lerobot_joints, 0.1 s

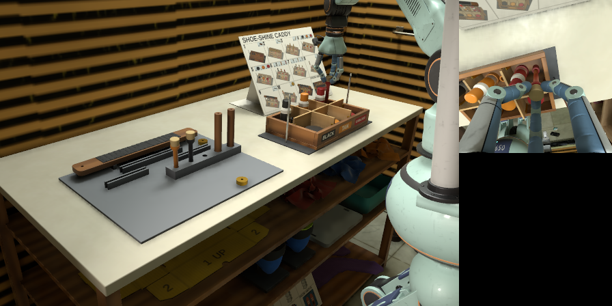R joints 33 41 73 5 59 98, 496 -332 142, 0 0 -100, -69 -73 0, 17, tips 0 -16 146, 15 9 146, -13 8 146. Torso joints 271. Base. Camera -284 945 527, 64 -64 -43, -70 -71 2
{"j1.pos": 33.1, "j2.pos": 41.0, "j3.pos": 73.2, "j4.pos": 4.9, "j5.pos": 59.0, "j6.pos": 98.0, "grip.pos": 12, "thumb_x.pos": 0.0, "thumb_y.pos": -15.9, "thumb_z.pos": 146.0, "index_x.pos": 15.5, "index_y.pos": 9.3, "index_z.pos": 146.0, "middle_x.pos": -13.0, "middle_y.pos": 8.5, "middle_z.pos": 146.1, "t1.pos": 271.2, "forward.pos": 0.0, "left.pos": 0.0, "turn_left.pos": 0.0}

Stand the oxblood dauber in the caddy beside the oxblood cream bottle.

{"j1.pos": 33.1, "j2.pos": 41.3, "j3.pos": 73.3, "j4.pos": 5.0, "j5.pos": 58.7, "j6.pos": 98.0, "grip.pos": 1, "thumb_x.pos": 0.0, "thumb_y.pos": -8.1, "thumb_z.pos": 142.3, "index_x.pos": 4.8, "index_y.pos": 3.0, "index_z.pos": 140.3, "middle_x.pos": -4.7, "middle_y.pos": 3.9, "middle_z.pos": 142.0, "t1.pos": 271.2, "forward.pos": 0.0, "left.pos": 0.0, "turn_left.pos": 0.0}
